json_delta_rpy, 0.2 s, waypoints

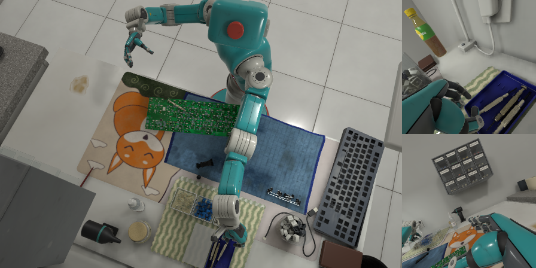R 391 -71 887, -21 97 -12, 96 23 16, 63, tips 10 -8 81, 14 69 82, 3 70 83, -8 70 80, -19 69 68. L 374 552 794, 43 17 -89, 61 -78 15, 7, tips 11 -19 72, 11 -43 73, 4 -29 47, -6 -27 42, -14 -26 37. Camera 444 505 1749, -13 -29 -95, -91 42 0

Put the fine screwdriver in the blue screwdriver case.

{"right": {"position": {"x": -0.1, "y": 0.0, "z": 0.4}, "rotation": {"roll": 0.0, "pitch": -0.1, "yaw": -0.1}}, "left": {"position": {"x": -13.3, "y": -4.9, "z": 20.0}, "rotation": {"roll": -0.2, "pitch": 0.1, "yaw": 0.0}, "thumb": {"thumb_x": 0.0, "thumb_y": -0.1, "thumb_z": 0.0}, "index": {"index_x": -0.1, "index_y": 0.5, "index_z": 0.0}, "middle": {"middle_x": 0.0, "middle_y": -0.1, "middle_z": 1.4}, "ring": {"ring_x": 0.0, "ring_y": -0.1, "ring_z": 1.1}, "little": {"little_x": 0.1, "little_y": 0.7, "little_z": 1.1}}}
